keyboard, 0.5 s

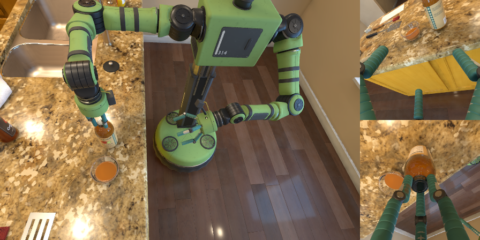R -194 606 332, 0 100 -1, 12 1 99, 27. L 77 651 329, -91 31 -27, -29 0 96, 102. Camera 1704, 11 85 51, 99 -13 0

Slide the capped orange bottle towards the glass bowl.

R> f1 z16
